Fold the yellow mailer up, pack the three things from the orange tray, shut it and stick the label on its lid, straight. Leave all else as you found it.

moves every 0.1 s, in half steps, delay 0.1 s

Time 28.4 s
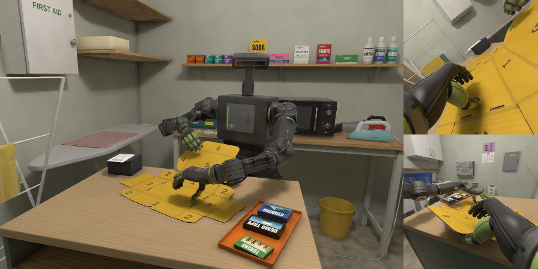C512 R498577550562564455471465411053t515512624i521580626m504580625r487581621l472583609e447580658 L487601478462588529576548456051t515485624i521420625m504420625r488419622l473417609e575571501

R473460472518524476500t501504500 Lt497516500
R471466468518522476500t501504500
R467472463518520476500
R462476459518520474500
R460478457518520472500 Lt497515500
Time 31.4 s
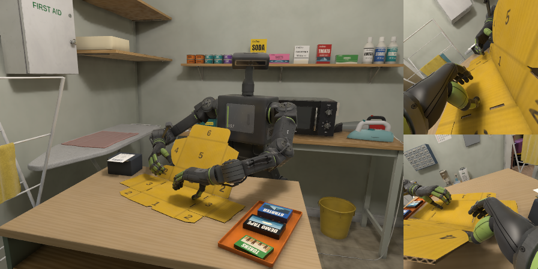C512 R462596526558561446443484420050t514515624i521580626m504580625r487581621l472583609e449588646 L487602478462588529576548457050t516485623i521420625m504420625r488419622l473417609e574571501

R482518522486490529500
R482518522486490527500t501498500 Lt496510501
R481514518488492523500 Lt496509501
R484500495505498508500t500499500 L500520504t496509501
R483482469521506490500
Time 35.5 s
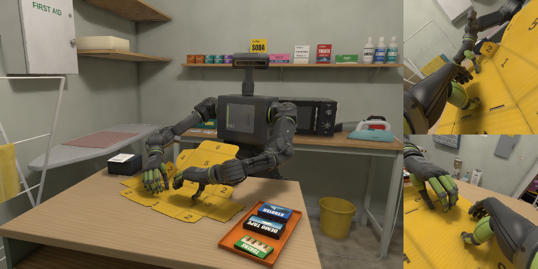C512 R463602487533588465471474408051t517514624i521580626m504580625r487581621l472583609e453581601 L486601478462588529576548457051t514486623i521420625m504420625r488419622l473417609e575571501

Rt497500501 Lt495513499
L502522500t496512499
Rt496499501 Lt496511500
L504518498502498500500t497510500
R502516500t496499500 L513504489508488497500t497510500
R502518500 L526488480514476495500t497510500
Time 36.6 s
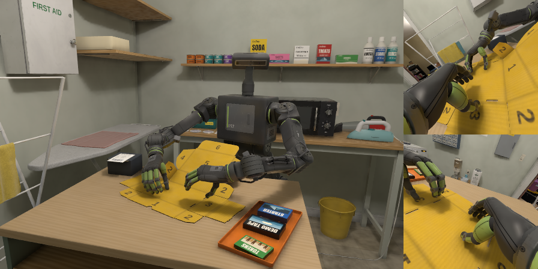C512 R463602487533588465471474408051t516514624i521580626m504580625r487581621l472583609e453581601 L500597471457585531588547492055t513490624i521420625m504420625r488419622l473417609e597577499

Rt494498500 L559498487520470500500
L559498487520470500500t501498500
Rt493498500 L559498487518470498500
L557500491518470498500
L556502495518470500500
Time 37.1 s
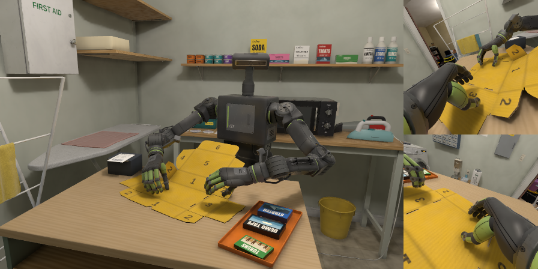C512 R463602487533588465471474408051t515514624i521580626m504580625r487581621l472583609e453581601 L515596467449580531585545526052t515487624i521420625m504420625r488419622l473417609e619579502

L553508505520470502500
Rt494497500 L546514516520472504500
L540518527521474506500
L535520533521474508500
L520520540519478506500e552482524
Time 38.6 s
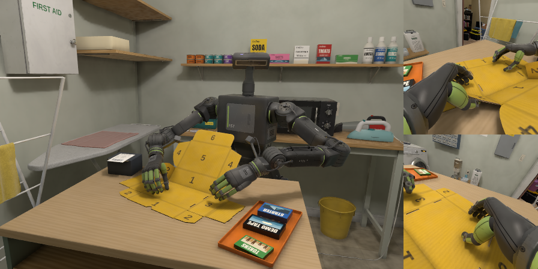C512 R464602487533588465471474408051t515514624i521580626m504580625r487581621l472583609e453581601 L511596473447575539567508574053t515488624i521420625m504420625r488419622l473417609e625570500

L447480511493502489500
Rt494494501 L452486528487506493500t501497500
L459492542486510497500
L468498549482514500500e482498496
L474502550478516500500t502497500
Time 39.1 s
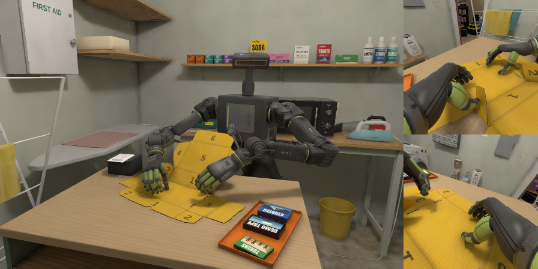C512 R463602487533588465471474408051t515514625i521580626m504580625r487581621l472583609e453581601 L500594482454583533573514566051t514486624i521420625m504420625r488419622l473417609e615569497

R502518504t495494499 L480508548476518502500t502498500
L486510543476520504500t502499500
L491512537476520506500
Rt495493500 L495510531476518506500t501501500
L498508518484512503500t501502500
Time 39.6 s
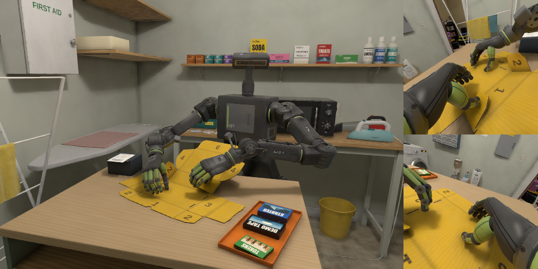C512 R463602487533588465471474408051t515514624i521580626m504580625r487581621l472583609e453581601 L497597492455587522582530548049t515484624i521420625m504420625r488419622l473417609e614571498

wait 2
R500518504 L500498500t500502500
Lt500502500
Lt500503500
Rt495493500
L500500500t499502500
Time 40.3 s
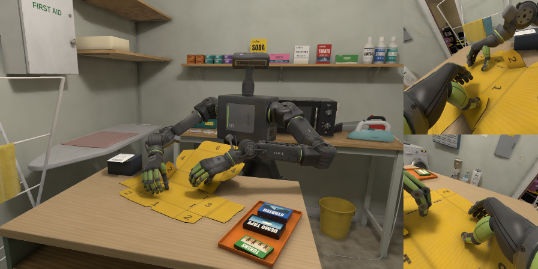C512 R463602487533588465471474408051t515514624i521580626m504580625r487581621l472583609e453581601 L497597492455587522583531547051t516486624i521420625m504420625r488419622l473417609e614572498

Lt499502501
hold
hold
R502506504500500500500t495489500i500504500m500504500r500503500l500504500 L501500508488510501500t499501500
R502494504t495475498i500516500m500516500r500515500l500511498 L501500514476518504500
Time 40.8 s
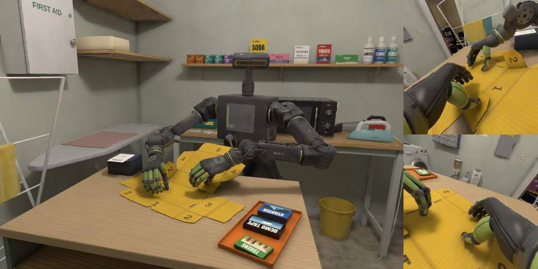C512 R463602487534588465471475408055t514512625i521582626m504582625r487583621l472585609e453581601 L497598492456588519585534541052t516487625i521420625m504420625r488419622l473417609e615571498

R500482504t496469496i500518500m500521500r500518500l500515496 L504500518472522506500
R499474506t498470493i500513500m500516500 L506500520472522506500t498501499
R498468504500502500500t500482494i500507500r500508500l500507497 L506500520472522506500
R500466502t503500501i500504500l500504498 L506498520470522507500
R500468498502502500500t504510505 L506500520470522507500
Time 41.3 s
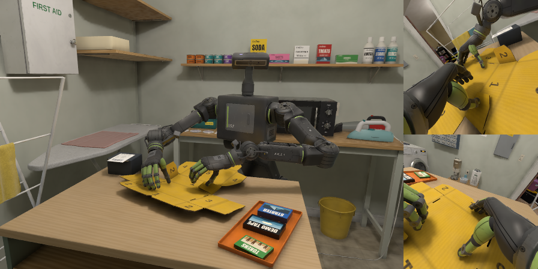C512 R463595487533588466470475408096t512481620i521601626m504601625r487602622l472601604e452578601 L499598496453588505588546512052t514487624i521420625m504420625r488419622l473417609e618570498

R498468496502504500500t503513505 L504500518472522506500
R498470496504506500500 L503502516472520506500
R498470496504506500500 L504502518472520504500t501500500
R495470494504506500500 L506502518470520505500
R495470494504508500500 L506502518470520505500t501500501
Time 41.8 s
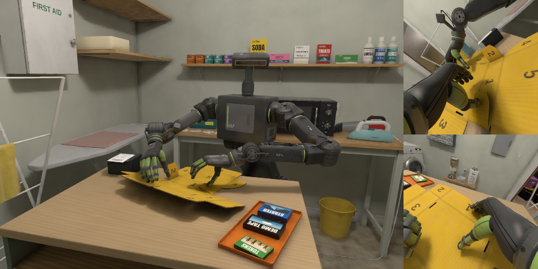C512 R462587485532589467465479409095t515492624i521601626m504601625r487602622l472601604e451574597 L500599500448585491585550482052t514487624i521420625m504420625r488419622l473417609e620568498

R495470494504508500500 L506504518470520503500
R495472494506508499500 L503506516470518503500
R497472494506506499500 L505508516470518503500t501501500
R497470494504506500500 L505508516468516503500
R495472494504508500500 L505510514468516503500
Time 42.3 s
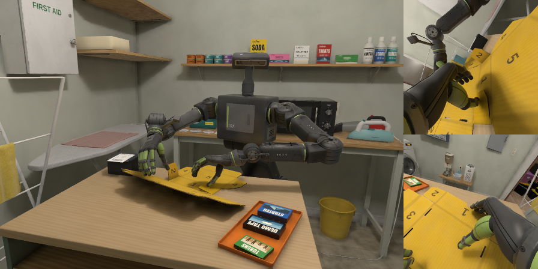C512 R461581483530590469460483410094t515492624i521601626m504601625r487602622l472601604e452568593 L501600502444579477579543457050t514485624i521420625m504420625r488419622l473417609e621566497

R495470494504508500500 L503512514468516503500
R495470494506508501500 L503514514468516501500t502503500
R495472492506508501500 L505514514468516501500
R495472492504508500500 L505516514468516501500t503504500
R495474494504506500500 L503514512472514502500
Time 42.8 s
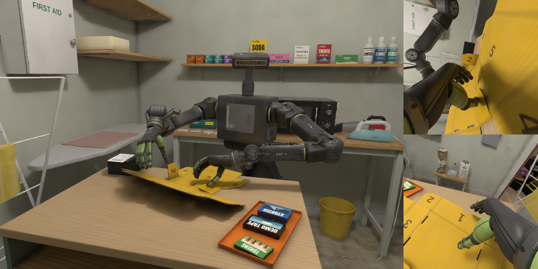C512 R459573481528592472452488413094t515492624i521601626m504601625r487602622l472601604e453562588 L502602505437568462569526432050t513485624i521420625m504420625r488419622l473417609e622566497

R498482498502504500500 L503512510484508501500t504505501
R500492500
Lt505504501
Lt506504501
Lt507504500
hold
R498500502 Lt508504500
hold
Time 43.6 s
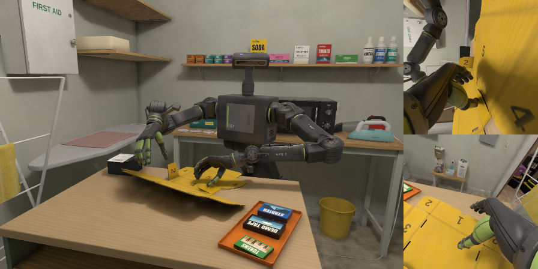C512 R459571480528592472451488414094t515492624i521601626m504601625r487602622l472601604e454560586 L502603506436565460567523429051t512486624i521420625m504420625r488419622l473417609e622566497

Lt509505501
hold
Lt509505501
L500506500502500498500t510504500
L500508500
hold
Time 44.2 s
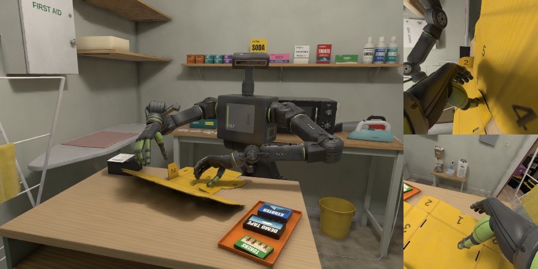C512 R459571481528592472451488414094t515492624i521601626m504601625r487602622l472601604e454560587 L502602506436565460566522429051t514486624i521420625m504420625r488419622l473417609e621565497

L502510502
Lt510505501
hold
L502510502504498500500
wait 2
R493514493502500500500t500506501i500498500m500495500r500495500l500496502 Lt511505500
R486530483504500498500
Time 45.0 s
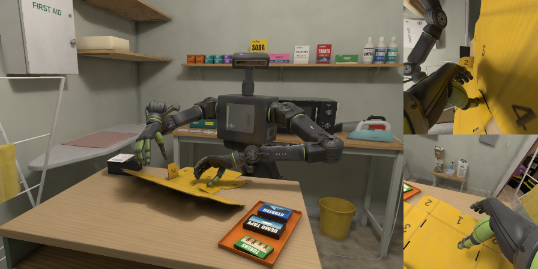C512 R458573480528592472451489414092t515493624i521601626m504600625r487601622l472601604e454560586 L502602506435565460567522429051t514486625i521420625m504420625r488419622l473417609e622566497

R484538479i500497499m500495500
R484538479502500498500t500503500i500497500m500495500r500495500l500498501
R486536481504500498500t500502500i500496500m500495500l500498501
R486536483504500498500t500502499i500495500m500495500r500495500l500498501 Lt512505500
R491534487504500498500t500502500m500495500r500495500l500496502
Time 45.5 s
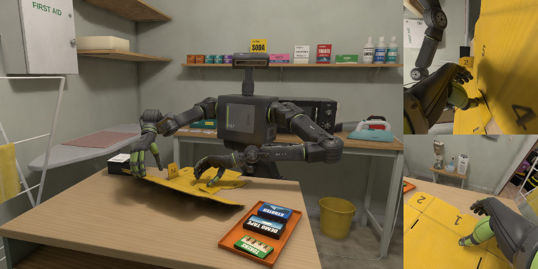C512 R455582475530592476451493413080t515499625i521595626m504593625r488593622l472596606e459561581 L502602506435565459567522429051t514486624i521420625m504420625r488419622l473417609e622566497

R495530492504502496500t500503500i500496500m500495500r500495500l501496502
R502510502504502496500t500504500i500496500m500495500r500495500l501496502
R507490509504504498500i500496500m500495500r500495500l500496501 Lt512506500
R511474511504504498500t500503500i500496500m500495500r500495500l500495501
R511470511504504498500t500504500i500496500m500495500r500495500l500494500e492482503
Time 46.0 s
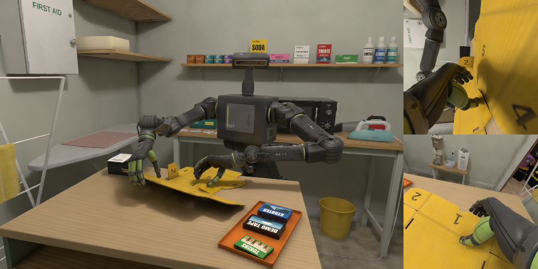C512 R455585474533592479449498414067t515504625i521588626m504584625r488585622l472589609e460560580 L502602506435565460566522429052t514486624i521420625m504420625r488419622l473417609e622566497

R511466513i500496500m500495500r500495500l500494500 Lt513506500
R512464517504504498500t500504500i500496500m500495500r500495500l500495500
R516464519504504498500t500504500i500495500m500495500r500495500l500494500
R518464521502504498500t500504500i500501500m500495500r500495500l500494500
R516464523502504498500t500504500m500495500r500495500l500495500
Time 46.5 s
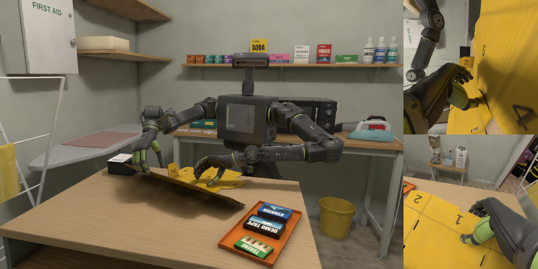C512 R459576478533592480446501416055t515510625i521583626m504577625r488577622l473579609e457557582 L502602506435564460566522429052t515487624i521420625m504420625r488419622l473417609e622566497

R516464523504504498500t500504500m500495500r500495500l500495500
R518466523504504498500t500504500i500501500m500495500r500495500l500495500
R518468523504504498500t500505500m500495500r500495500l500495500
R518470525504504498500t500505500m500495500r500495500l500495500
R520470526t500505500m500495500r500495500l500495500
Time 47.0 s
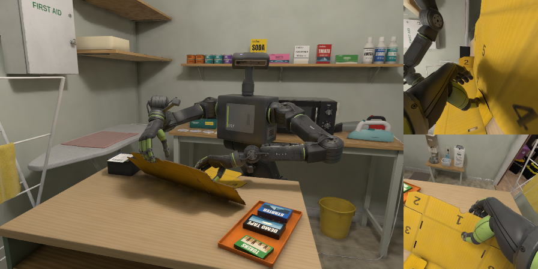C512 R464567484534592481442505418046t515516625i521586626m504570626r488570622l472572609e455555584 L502602506435564460566522429052t515487624i521420625m504420625r488419622l473417609e622566497

R523474528504502498500t500505500m500494500r500495500l500495500 Lt513505501
R523478530504502498500t500505500m500499500r500495500l500495500
R525482532504502498500t500505500r500495500l500495500
R527486532504502498500t500505500r500495500l500495500
R529488532504502496500t500505500r500494500l500495500
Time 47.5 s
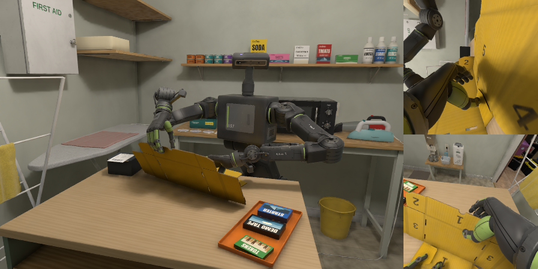C512 R469562492535592483441508420039t515523625i521586626m504567626r488563622l472565609e453554586 L502602506435564459566522429051t515486625i521420625m504420625r488419622l473417609e622566497

R527488532504502496500t500506500r500497500l500495500
R516492521504500498500t500506500r500500499l500495500
Rt500505500l500495500 L500510502t512506499
Rt500505500l501500500 Lt511506499
Rt500505500r500501500l500501500
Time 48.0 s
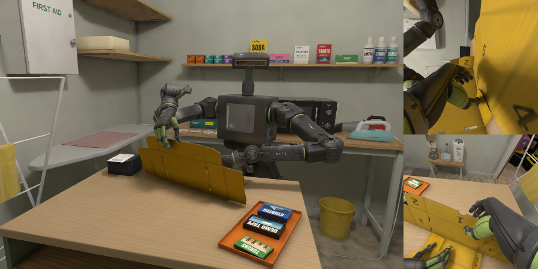C512 R474561496537592485441511420031t515531625i521586626m504567626r488561621l472558609e452554587 L502602506435565459567522429052t515487624i521420625m504420625r488419622l473417609e621566497

R502498502t500505500l500502500 L502512502
Rt500505500 L502510502
Rt500505500 Lt510504501
Rt500505500
Rt500505500
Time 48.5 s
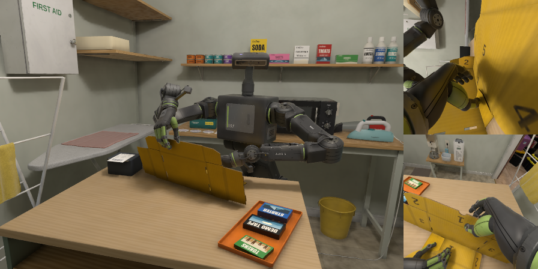C512 R474561496537592485441511420023t515539625i521586626m504567626r488561621l472560609e452554587 L502602506435565460566522429052t515487624i521420625m504420625r488419622l473417609e621566497

Rt500503499i500498500m500497499r500509500l500510500 Lt509504500
Rt501511496i500493500m500495499r500508500l500511500
Rt502520491i500488499m500492498
Rt503524487i500485498m500491497r500499500
Rt502517490
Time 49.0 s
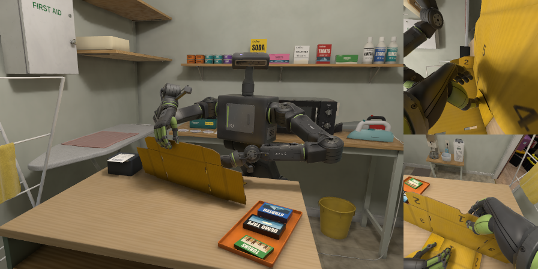C512 R474561496537592485441511420002t516553620i521574625m504564625r488569621l472571609e452554587 L502602506435565460567522429052t515487624i521420625m504420625r488419622l473417609e621566497

Rt501515493i500493499m500488496l501498500 Lt508504501
Rt501512495r500497499
Ri500497500m501486495
Rt501514494i500496499m501484494l500498500 Lt508504500
Rr500498500
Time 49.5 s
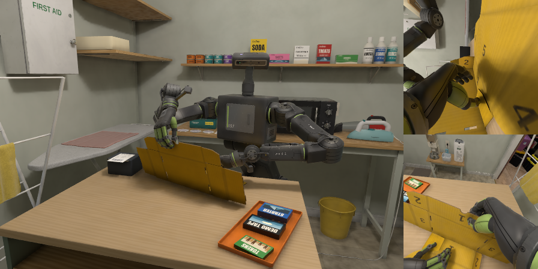C512 R474561496537592485441511420000t516555620i521568624m504565626r487566621l473569610e452554587 L502602506435565460567522429052t515487625i521420625m504420625r488419622l473417609e622566497

Rm501484494 Lt507504500
R507498513491502509500t502515492i500496499l500498500e487504517
R519498529479502518500
R523500536472500521500
R525502536472500521500t501515493i500495499m501483493r500497499l500498499
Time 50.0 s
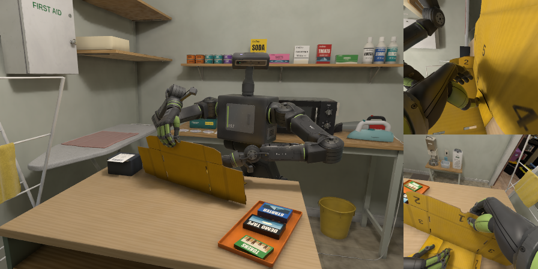C512 R477560501526592469441490420000t517555621i521569624m504565626r487566621l473567610e448558593 L502602506435565460567522429052t514486624i521420625m504420625r488419622l473417609e622566497

R523506534472500523500 L500510500
R521510530472500523500 Lt507504500
R518514527474500520500
R516518525474502520500 L500510500
R514522523474502520500
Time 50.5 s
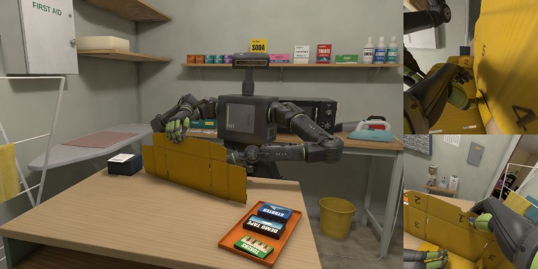C512 R482560507507583444447456428000t517557621i521570624m504565626r487565621l473567609e445566602 L502602506435565460567522429051t514486624i521420625m504420625r488419622l473417609e621566497

R514526523474502520500t499513493i499493498m501482492l500498500
R516532523474502520500e501542534 L500510500t507505501
R516538523474504520500
R514544523474504520500t501516491i500494499m500487495l500498500 L500512500
R514550521475504518500
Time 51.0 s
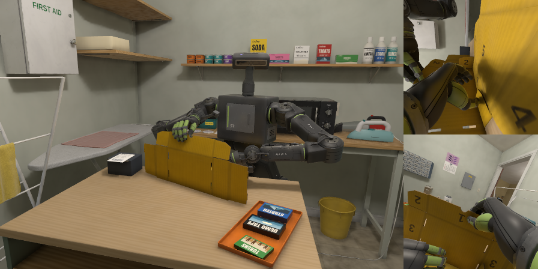C512 R486562513493565425459429443000t518558620i521571624m504565626r487565621l473569609e445576612 L502602506435565460567522429052t513486625i521420625m504420625r488419622l473417609e621566497

R512558517477504518500
R509562513477502516500t500513493r501497499l500498500 Lt509505500
R507564509481502512500e520552542
R505564508485502509500r501496499e519540534 L500512498
R503558506487502509500t501516491i500495499r500496499
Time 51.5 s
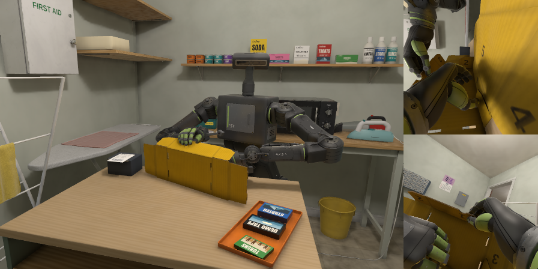C512 R489572518482542411473411463001t517555622i521569624m503571628r487572622l473570609e450589622 L502603506435565460567522429052t513486624i521420625m504420625r488419622l473417609e621566497

R503554506489502507500t502519489i500497499l500499500
R502544504494502503500
R500534500t502519490i500495499r501495499 Lt510505501
R496526496505500494500
R495524494 L500514498
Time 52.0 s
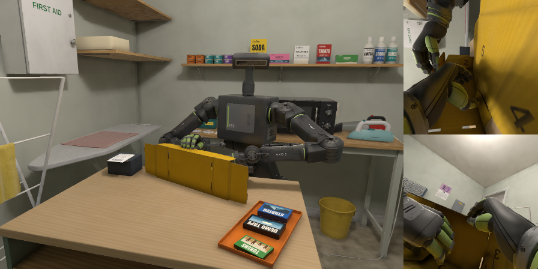C512 R490575519479534408478407470003t516554622i521570624m504574628r488574622l473571609e452593626 L502603506435564460566522429052t513486624i521420625m504420625r488419622l473417609e621566497

R495524494r500495499l500498500 L500512500t510508500i500496500m500496500r500497500l500496500
L513504511508496497500t511510500m500495500r500496500l500498500
L531492529514494499500t511511500i500496500l500498500
L545480536516492501500t511508500l500498500
L551472536516490501500l500498500
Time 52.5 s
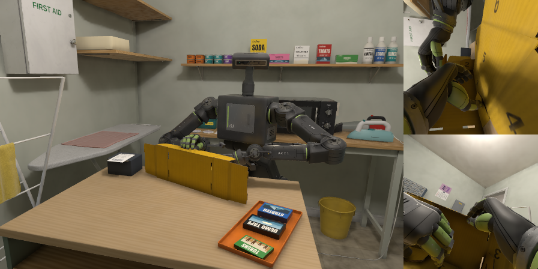C512 R490576518479534408478407471003t515554622i521570624m504575628r487575622l473571609e452593626 L509600512437568462569527433067t523497625i521416625m504415625r487415622l472413609e628568500

L550462524520486500500t499499500
L549452510526484500500t493495500
L546450496528482500500t492494500
L541450488528480500500
L537450487528480500500
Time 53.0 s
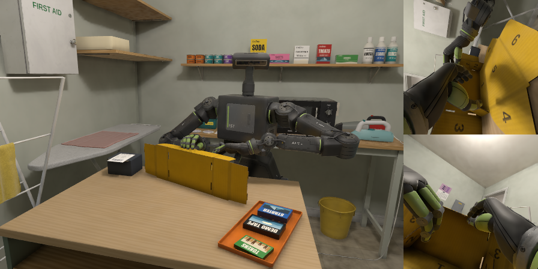C512 R490576519479534408478407471003t515554622i521570624m504575628r487575622l473571609e453593626 L522589514442575468578539451062t516492625i521415625m504415625r488415622l472413609e642562505

L535450485526480500500
L533450483526480500500
L526450480526480500500
L516450473526478500500
L505452465524478500500
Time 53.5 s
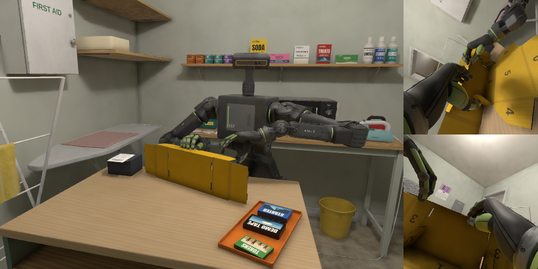C512 R490576519479534408478407471003t515554622i521570624m504575628r487575622l473571609e453593626 L530575509447582477585548479061t515492625i521415625m504415625r488415622l472413609e650553509

L499452460522476500500
L496452458522476500500
L494452456524476500500
L492452457522476500500
L490456457520476502500
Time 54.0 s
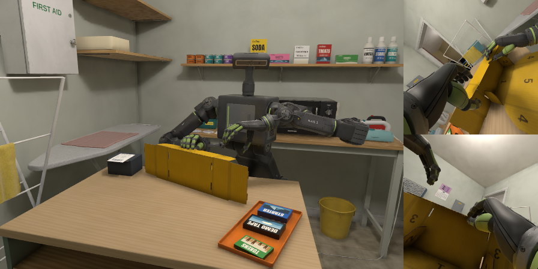C512 R490576519479534408478407471003t515554622i521570624m504575628r487575622l473571609e453593626 L530562498452586484586550509061t515492625i521415625m504415625r488415622l472413609e647551506

L486460457520474502500
L474476458518474504500
L458496459513476509500e460512477
L449514464509478511500
L447522470505482512500
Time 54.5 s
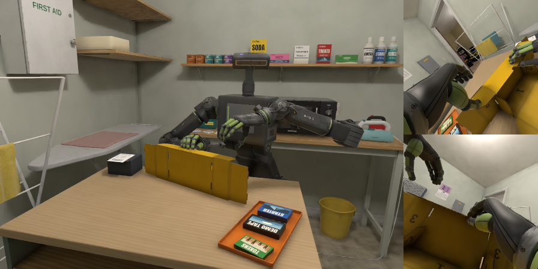C512 R490576519479534408478407471003t515554622i521570624m504575628r487575622l473571609e453593626 L522558487449585486578552536061t515492625i521415625m504415625r488415622l472413609e637554501

L464518481503488508500
hold
L498500500
hold
L498500500
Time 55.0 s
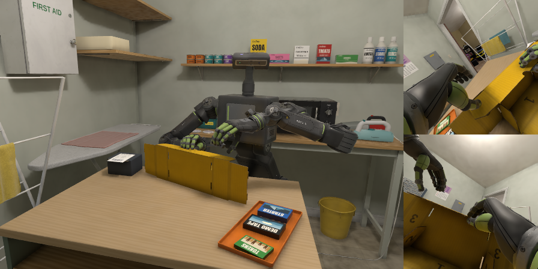C512 R490576518479534408478407471003t515554622i521570624m504575628r487575622l473571609e453593626 L518560485447583484574554540061t515492625i521415625m504415625r488415622l472413609e633557499

hold
hold
L496500498
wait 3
L508522499491494509500
L516544501480490520500
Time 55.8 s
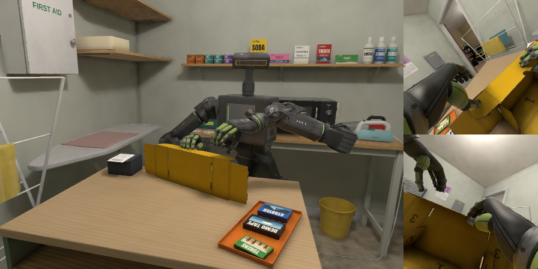C512 R490576518479534408478407471003t515554622i521570624m504575628r487575622l473571609e453593626 L519564484444580479570560540061t515491625i521415625m504415625r487415622l472413609e635559500

L511554509478490528500
L497554516480492528500
L480550524480492528500
L470544529480494528500e476608542
L463532535482494526500t501503500
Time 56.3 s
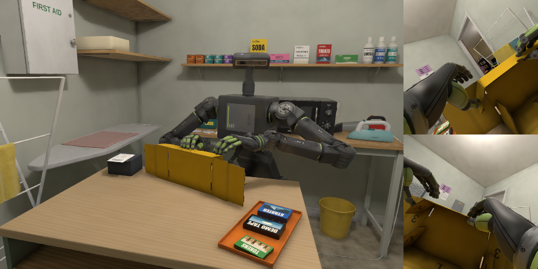C512 R490576519479534408478407471003t515554622i521570624m504575628r487575622l473571609e453593626 L517574488429560462551580531059t512489624i521415625m504415625r488415622l472413609e638580510

L457522538484494521500
L451506540488496519500t509503501
L449492541491498515500t514503501
L453476534t517501501
L466462525498500504500t512500500
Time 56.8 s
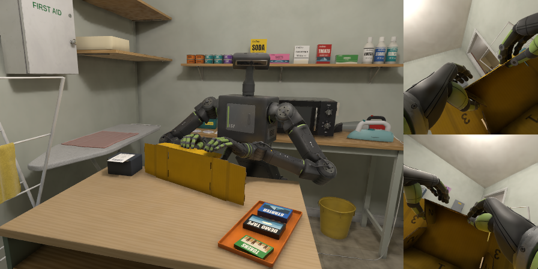C512 R490575519479534408478407471002t515555622i521570625m503575628r487575622l473572609e452593626 L506571498423544454538590523064t516494624i521415625m504415625r488415622l472413609e624598518

L481472516
L495490506502500500500t505498501
L511500507509500489500t501497501
L523504514516502477500t499497501e518446458
L529502512519504468500t497497500
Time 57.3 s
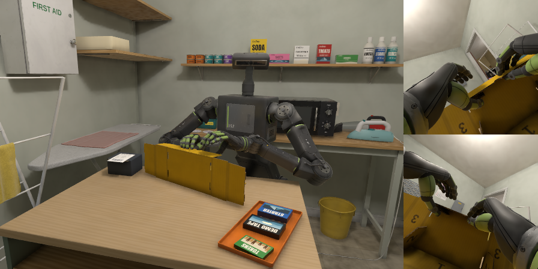C512 R490576519479534408478407471003t515555622i521570625m503575628r487575622l473572609e452593626 L508570502428556458548583529061t521491625i521415625m504415625r488415622l472413609e623593513

L530498503515508467500t495498500
L530492495509512465500t495500499
L529486485507516465500
L528480479505518467500t498501500
L528478477503518468500
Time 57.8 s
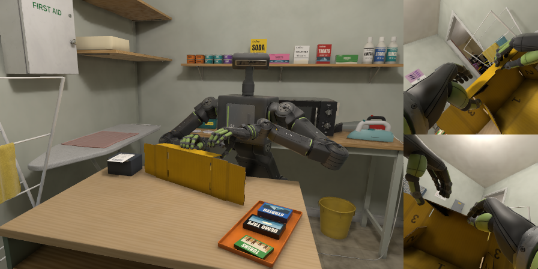C512 R490576519479534408478407471003t515555622i521570625m503575628r487575622l473572609e452593626 L516568500444577469572564527061t516491624i521415625m504415625r488415622l472413609e631570502

L526476476501520468500t499500500
L524476472501520470500
L523482466500522472500
L523486460498524472500
L518490450496528476500
